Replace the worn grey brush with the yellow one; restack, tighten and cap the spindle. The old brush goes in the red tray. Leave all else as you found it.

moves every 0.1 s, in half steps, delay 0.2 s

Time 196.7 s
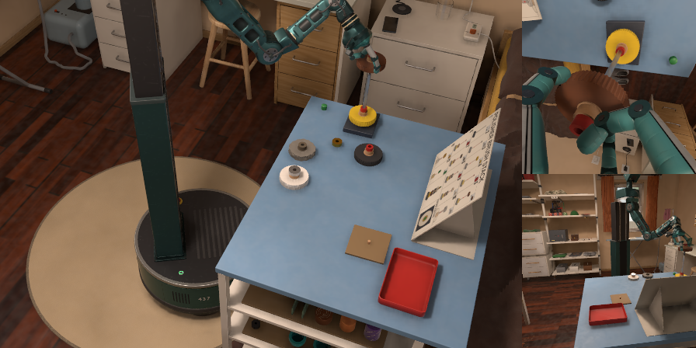C545 R589818700530595505438515577081t500440655i481489599m443533654e507801693

hold
hold
R502502498
R502504496
R502506498
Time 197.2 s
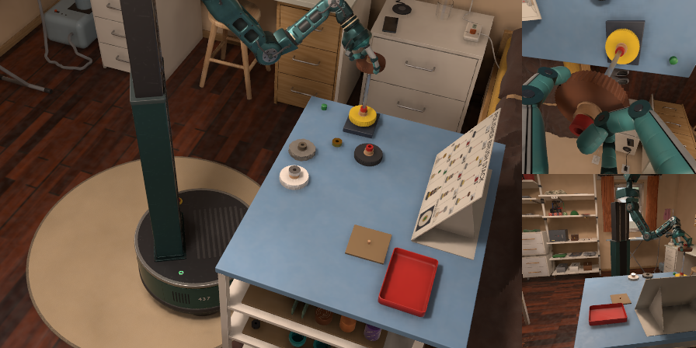C545 R589818700530595506438515577081t500440655i481489599m443533654e507801693

R500510500
R498510500
R498508500
R500508500
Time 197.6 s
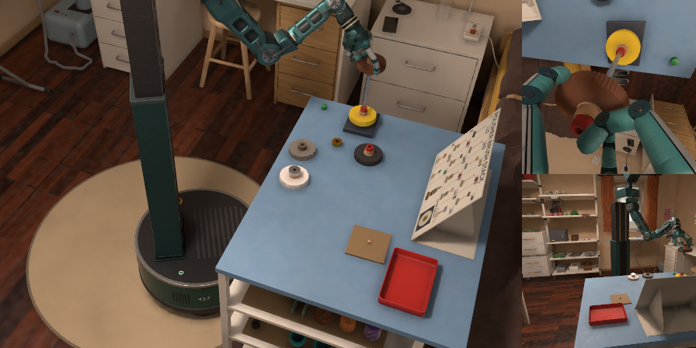C545 R590819699530595506438515577081t500440655i481489599m443533654e506801693

R500510500
hold
hold
hold
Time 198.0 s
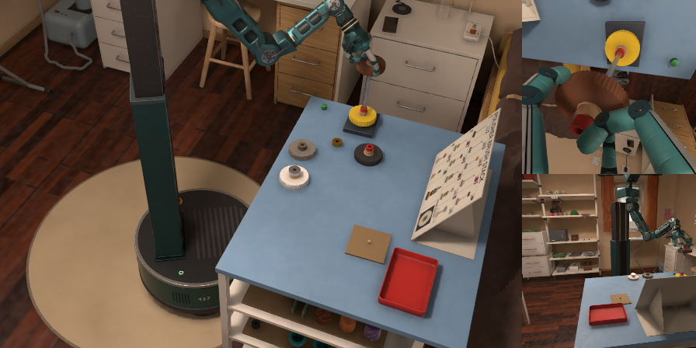C545 R589820699530595506438515577081t500440655i481489599m443533654e506801693

R500516500
R500530500
R500534500
R500530502
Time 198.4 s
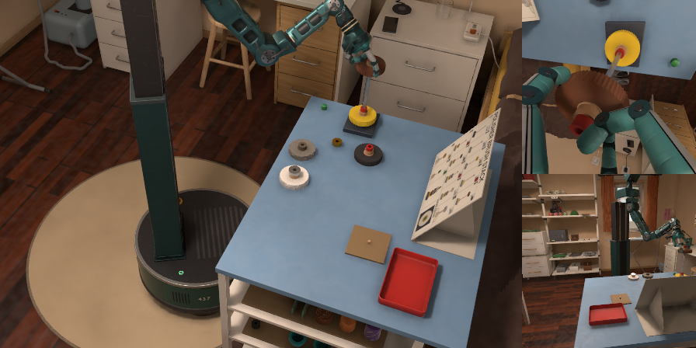C545 R589822699530595506438515577081t500440655i481489599m443533654e505802692

R500520500
R500508500
hold
hold
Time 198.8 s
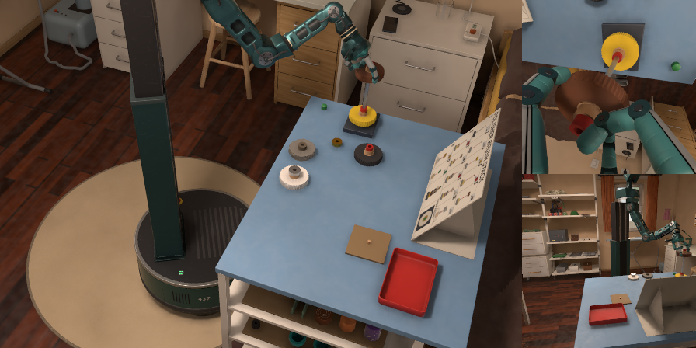C545 R589827700530595506438515577081t500440655i481489599m443533654e503803692

hold
R500502502
R500508502
R500512500
hold
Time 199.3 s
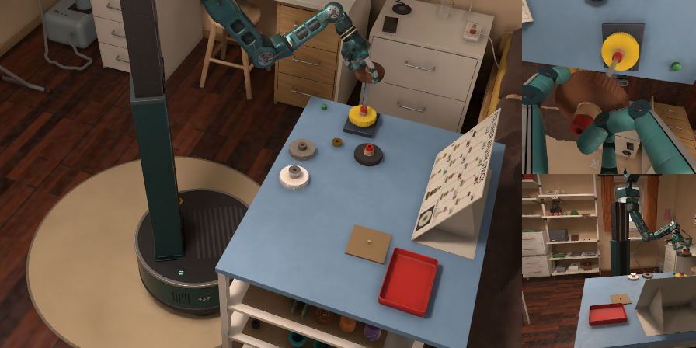C545 R589827700530595506438515577081t500440655i481489599m443533654e503803692

hold
hold
R500518500
R500540500
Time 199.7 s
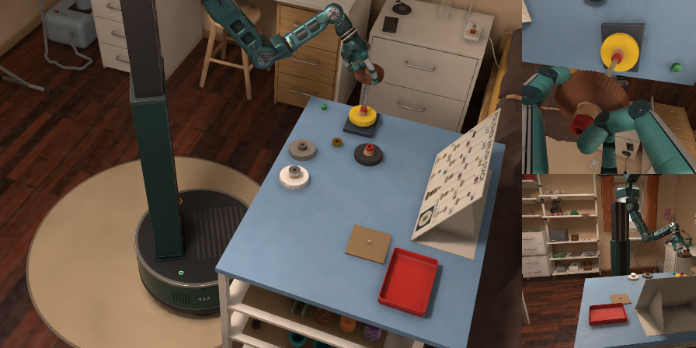C545 R589829700530595506438515577081t500440655i481489599m443533654e503803692

R500566500
R500584500
R500590500
R500590500
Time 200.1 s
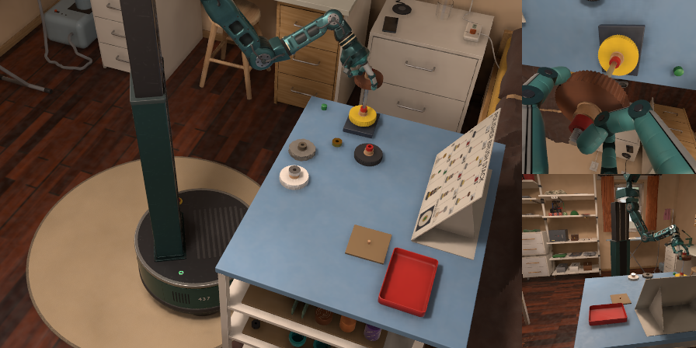C545 R589837700530595505438515577081t500440655i481489599m443533654e501805691

R498586498
R500574500
R500552500
R500530500
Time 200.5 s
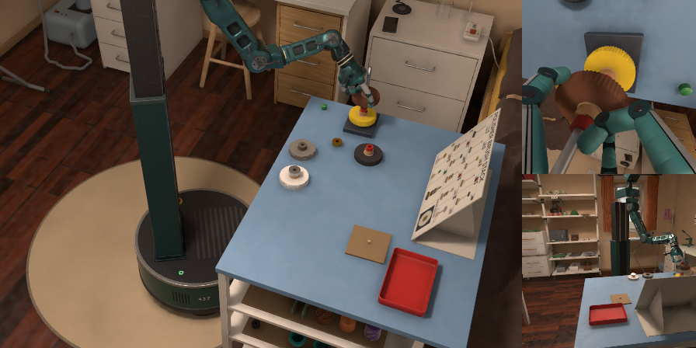C545 R589858700530595506438515577081t500441655i481489599m443533654e498806690

R500514500
R500506500
hold
hold
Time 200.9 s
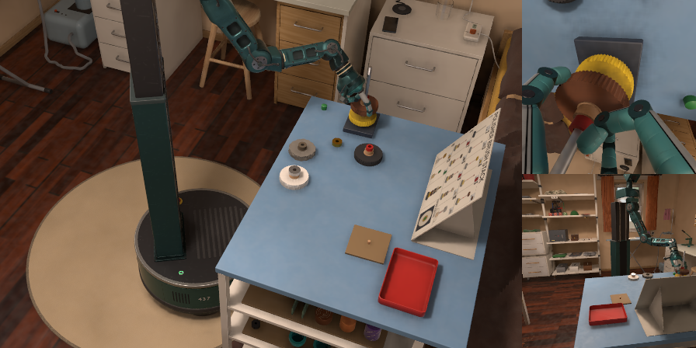C545 R589863700530595506438515577081t500441655i481489599m443533654e498806690

Rt500491497m494504500
Rm493504499
Rt500491497m492505499
Rt500491496m493504498
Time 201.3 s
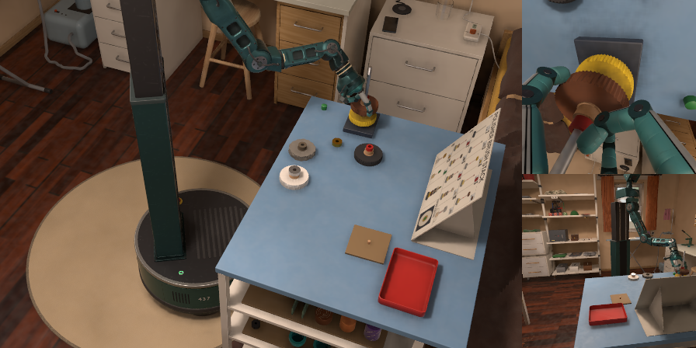C545 R589863700530595506438515577087t500435653i481489599m440535655e498806690

Rt500497498m497502499
Rt500501499m500500499
Rt500503501
hold
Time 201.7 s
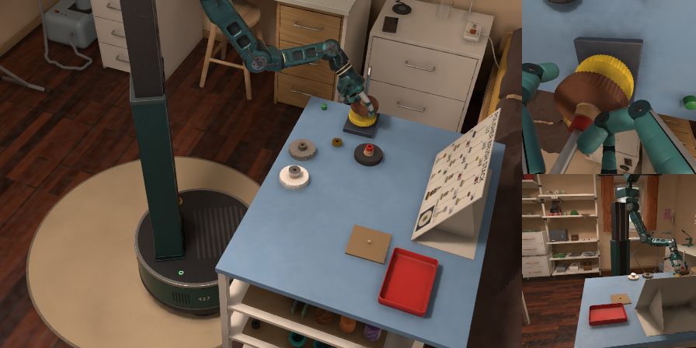C545 R589863700530595506438515577096t500429650i481489599m434538653e498806690

Rt500499501
hold
Rt500498501
hold
R500500500
R496482500
R492462498
R482450493
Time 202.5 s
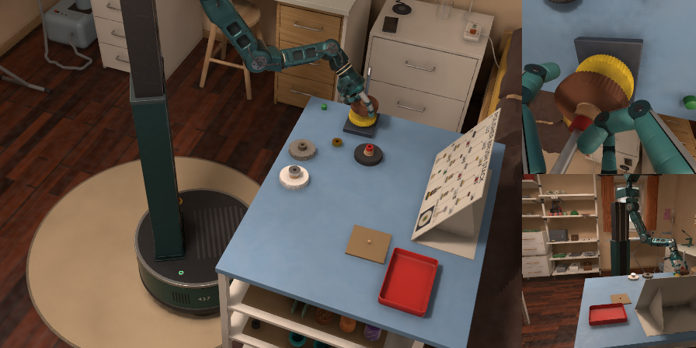C545 R589863700530595506438515577095t500429652i481489599m435537653e498807690

R468448485
R453462475
R445482462
R462494445500506502500
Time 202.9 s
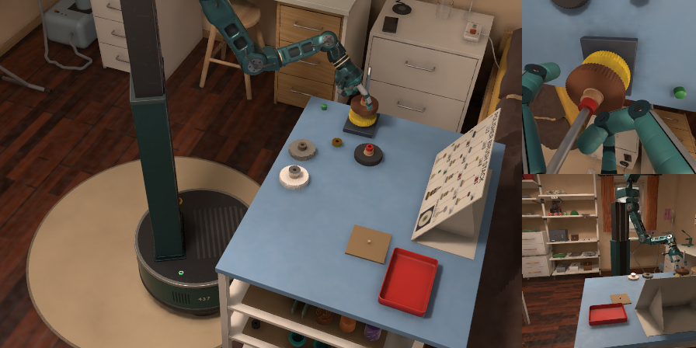C545 R584852697531595506438515577095t500429652i481489599m435537653e491810688

R486500430500512502500
R516506416498516502500
R539514411498520502500
R547532411500522502500
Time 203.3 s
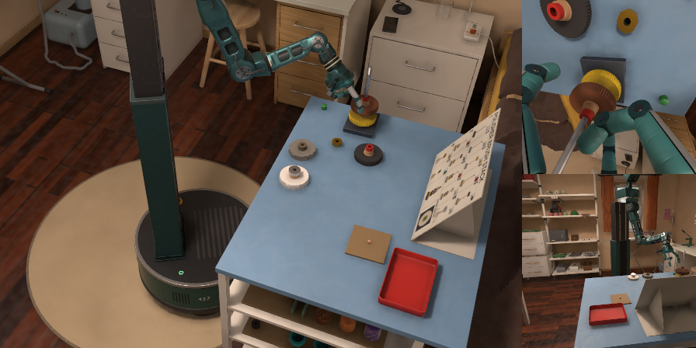C545 R577850686530595504442515580095t500429652i481489599m435537653e486812684

R542554419500524500500
R534570433498522500500
R526574449498518500500
R517560466498514500500
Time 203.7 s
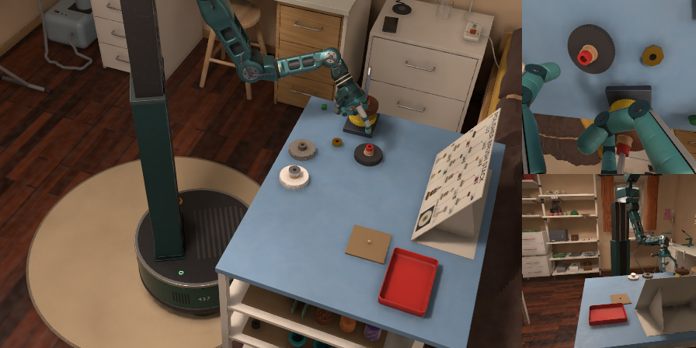C545 R587858666529596499457514589095t500429652i481489599m435537653e498808679

R511538480500508500500
R506518492500504498500
R502508498
hold
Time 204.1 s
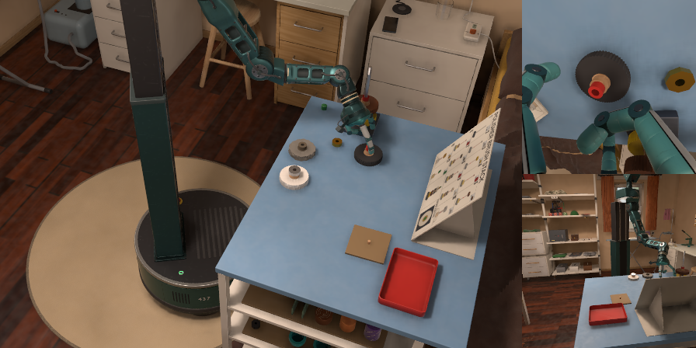C545 R590868659528596496464514592095t500429652i481489599m435537653e502805678

hold
R502520502
R502540502
R502558500
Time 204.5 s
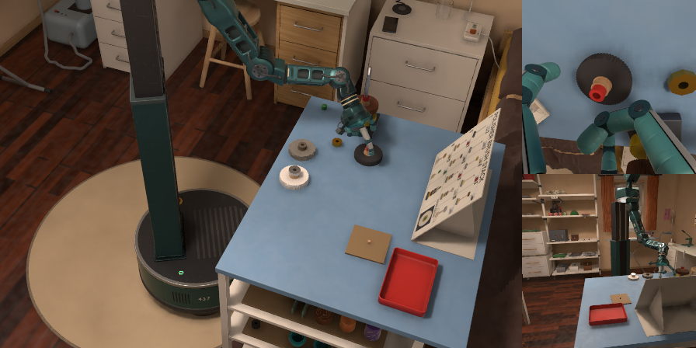C545 R590869659529596496465514593095t500429652i481489599m435537653e503805678

R502566500
R502554500
R500536500
R500520500
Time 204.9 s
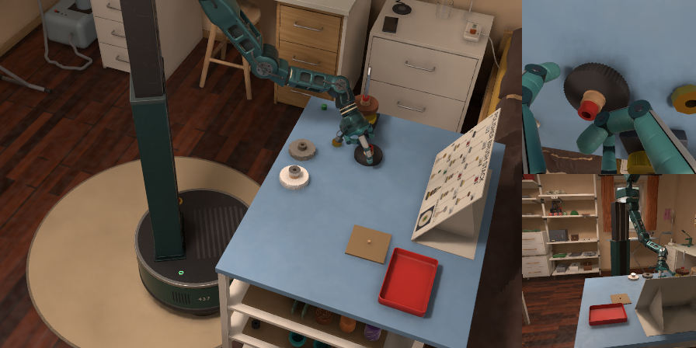C545 R590880659529596496465514593095t500429652i481489599m435537653e507802678

hold
hold
hold
hold
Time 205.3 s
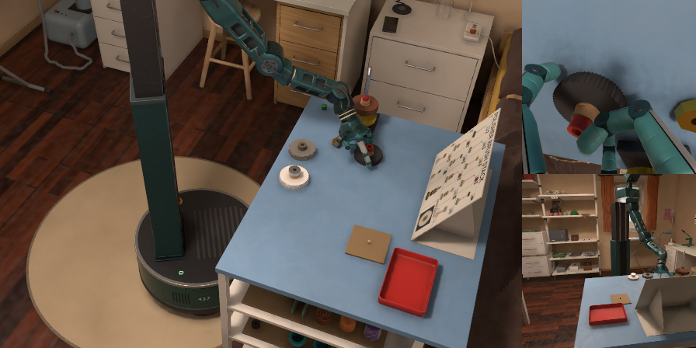C545 R590884659529596496465514592095t500429652i481489599m435537653e510800678

R504506500
hold
hold
hold
Rt500508501m512493502
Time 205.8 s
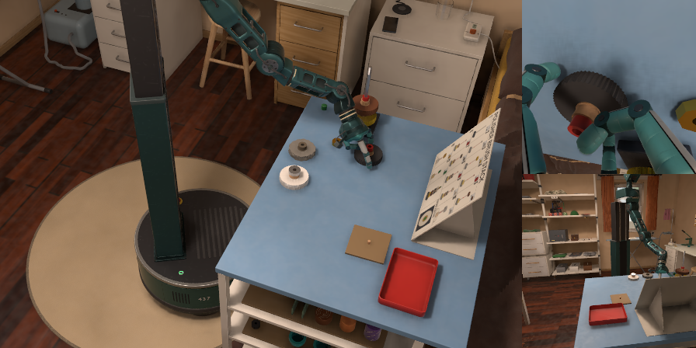C545 R590884659529596496465514592095t500429652i481489599m435537653e510800678

R502506500t500515502m514492502
Rt500514502m514492502
Rt500511501m514492501
Rt500512501m514492501
Rt500514501
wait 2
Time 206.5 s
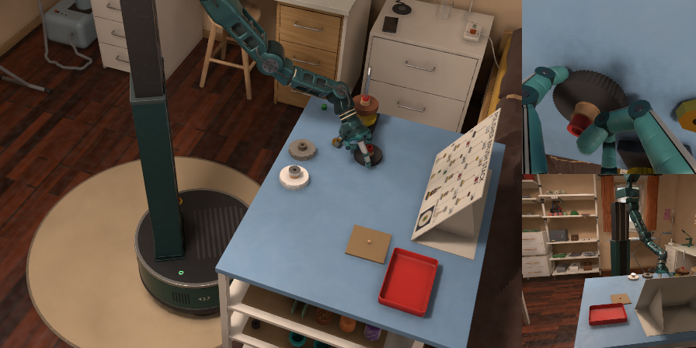C545 R590884659529596496465515592081t500439654i481489599m445532654e510800678

hold
R502486500
R502462500
R504434502
R502416506500498500500
R500404512500494500500
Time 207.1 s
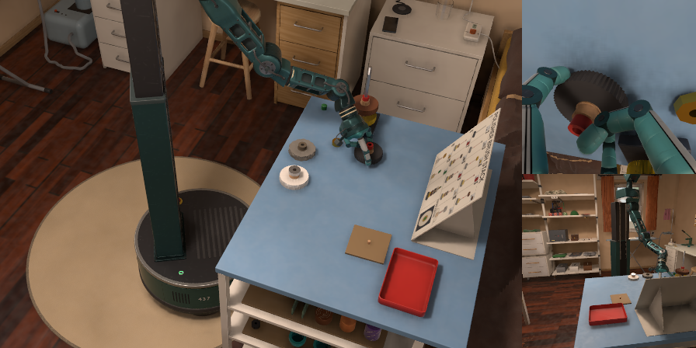C545 R590878659529596496465515593081t500440655i481489599m444532654e505803678

R500402516500492500500
R501400522500490500500
R501396526500490500500
R501394526500488500500
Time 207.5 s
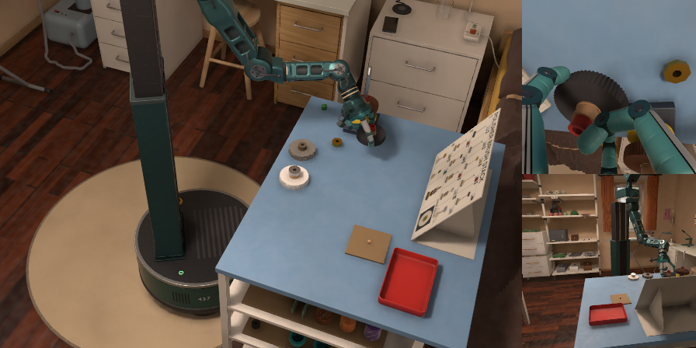C545 R590857662529596497461515591081t500440655i481489599m444532654e500806679

R503394526500488500500
R503396526500488500500
R501398528500488500500
R501406540500488498500
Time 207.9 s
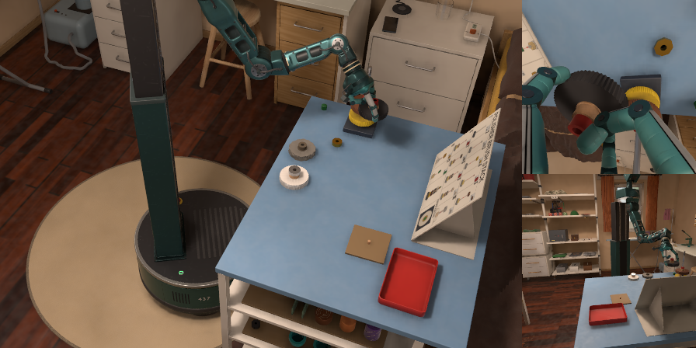C545 R590837667530595499454515588081t500440655i481489599m444532654e502805680

R500420556500488498500
R500446572500488500500
R500468582500490500500
R499482586502490500500
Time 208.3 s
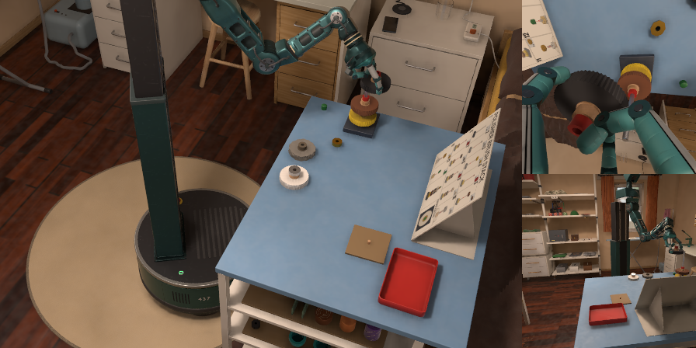C545 R590815678531595502445516582081t500440655i481489599m444532654e508801685

R500490580502492500500
R498510562500494500500
R499528542500494500500
R499534522
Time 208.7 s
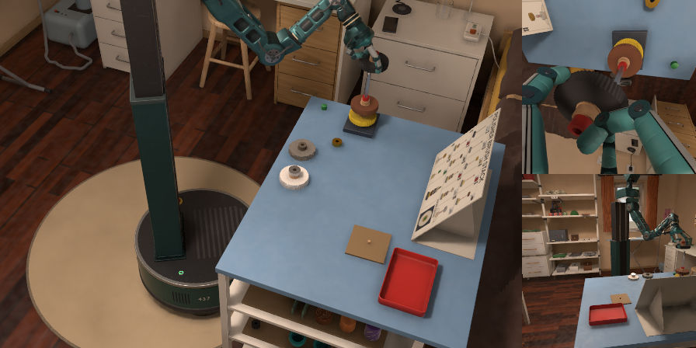C545 R589811696530595505440516578081t500440655i481489599m444532654e509799693

R500532508
R500520500
hold
hold
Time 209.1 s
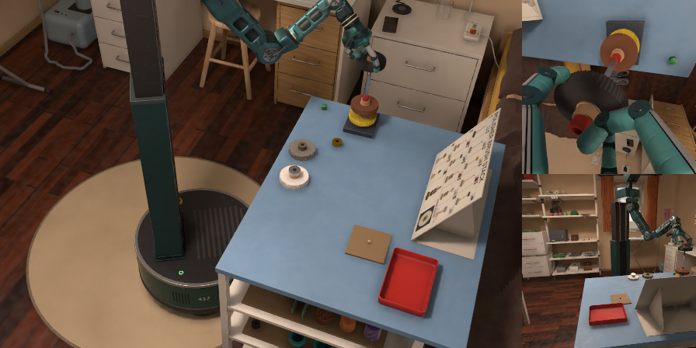C545 R589818700530595505438515577081t500440655i481489599m444532654e507801693

hold
R500502500
hold
R498500500
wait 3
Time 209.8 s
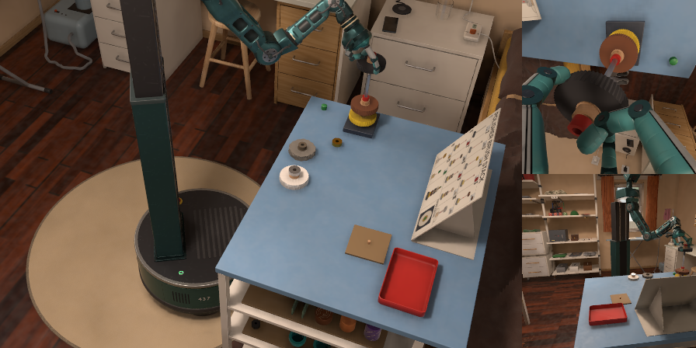C545 R589818700530595505438515577081t500440655i481489599m444532654e507801693

R500502498
R500504498
R502506498
R500508500
R500508500
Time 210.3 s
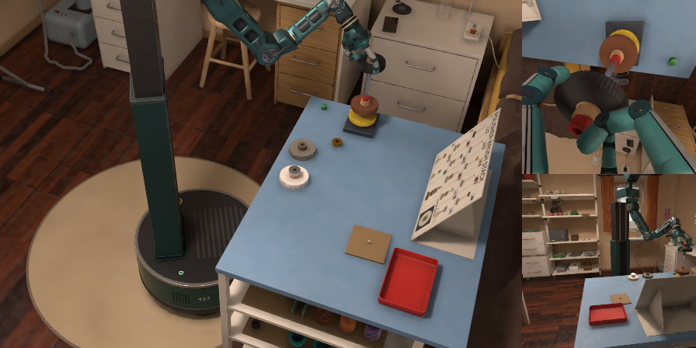C545 R589818700530595505438515577081t500440655i481489599m444532654e507801693

R500508500
R500510500
R500510500
R500508500
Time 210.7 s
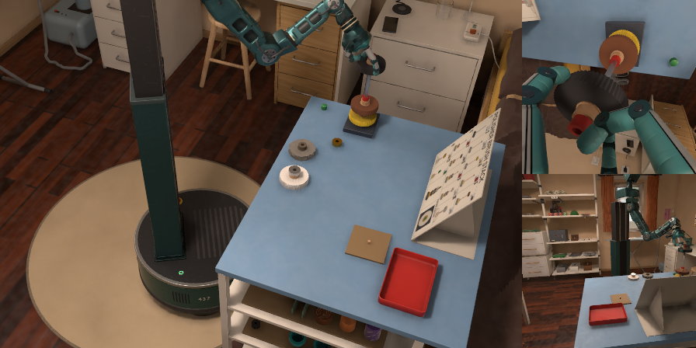C545 R589820700530595505438515577081t500440655i481489599m444532654e506801693

hold
hold
hold
R500516500
R500530500
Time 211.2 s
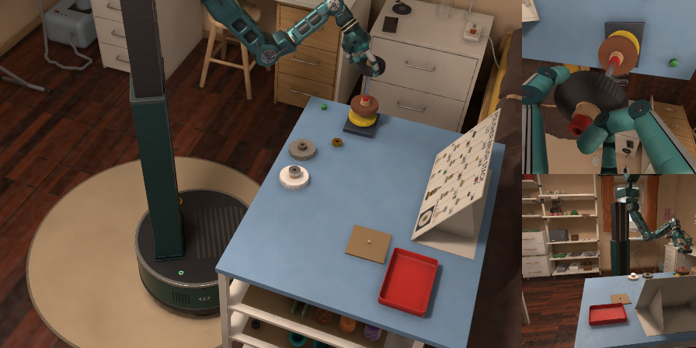C545 R589820700530595505438515577081t500440655i481489599m444532654e506801693

R500534500
R500530500
R498520500
hold
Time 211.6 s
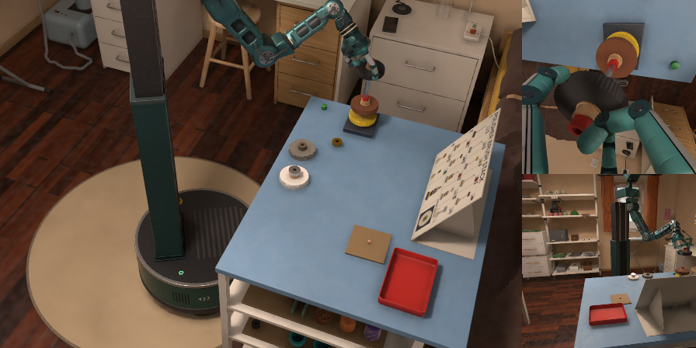C545 R589826700530595505438515577081t500440655i481489599m444532654e504803692

R500502500
hold
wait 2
R502502502
R502508502
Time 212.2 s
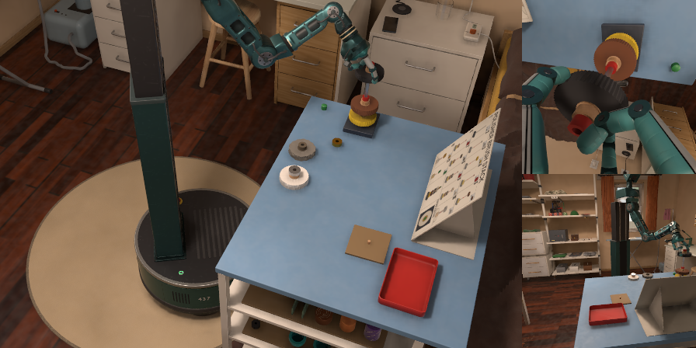C545 R589828700530595505438515577081t500440655i481489599m444532654e503803692

R500512500
hold
hold
hold
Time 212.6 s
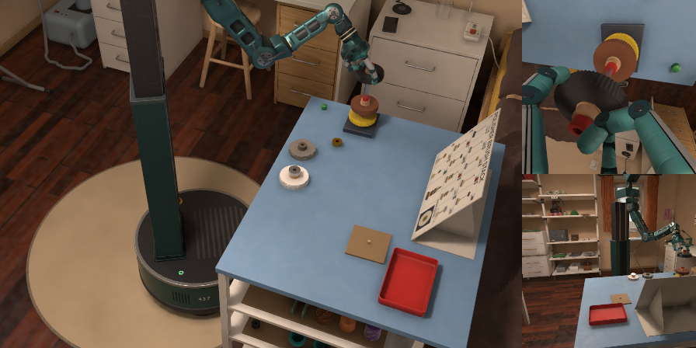C545 R589829700530595505438515577081t500440655i481489599m444532654e503803692

R500516500
R500536500
R500560500
R500574500
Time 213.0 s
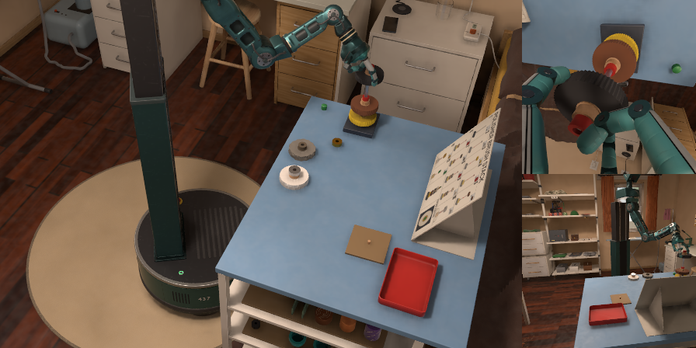C545 R589831700530595505438515577081t500440655i481489599m444532654e502804692

R500576500
R500566500
R498548500
R498528500
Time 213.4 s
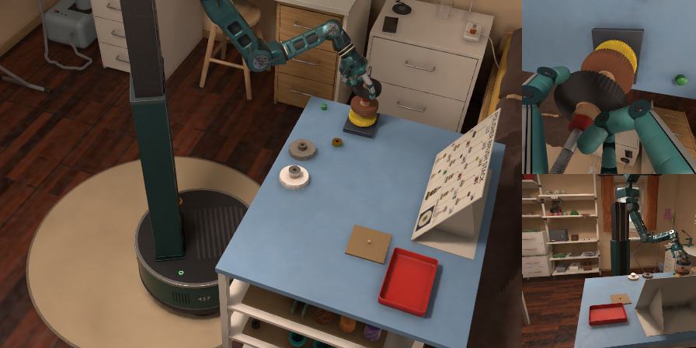C545 R589846700530595505438515577081t500440655i481489599m444532654e499806691

R500514500
hold
hold
Rt500495498m494503500
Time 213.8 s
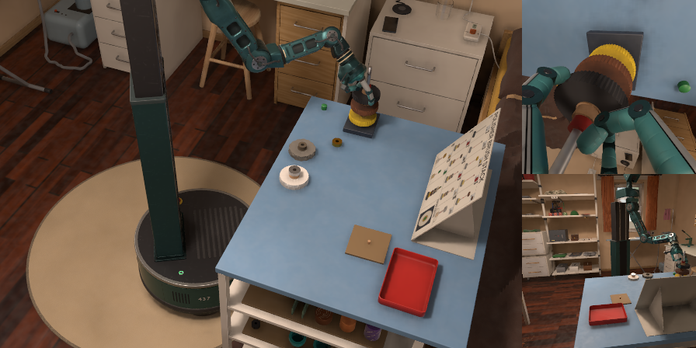C545 R589851700531595505438516577081t500440655i481489599m444532654e498806690

Rt500491497m494504500
Rt500491497m493504499
Rt500491496m492505498
Rt500496498m496502499
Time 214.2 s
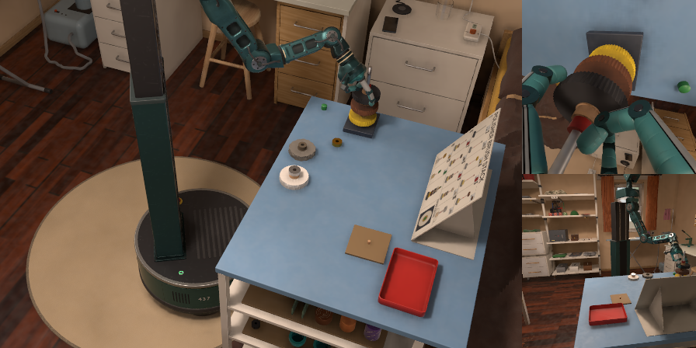C545 R589851700530595505438516577088t500434653i481489599m439535655e498806690

Rt500500499m499501499
Rt500503500
Rt500502501
Rt500500501
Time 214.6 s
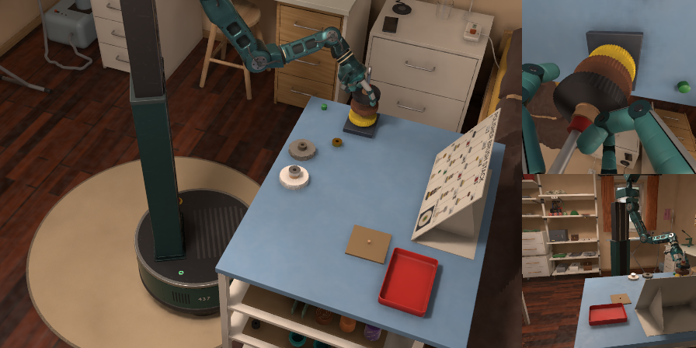C545 R589851700530595505438515577095t500430651i481489599m435538653e498806690

Rt500499501
Rt500498501
hold
R500498500
R496482498
R492464498
R482450493
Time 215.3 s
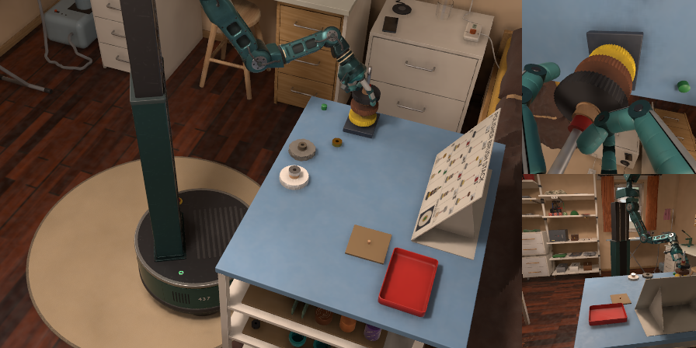C545 R589849700530595505438516577095t500429652i481489599m435537653e498806690

R470448487
R449464472
R433484460500504500500
R426508446500510500500
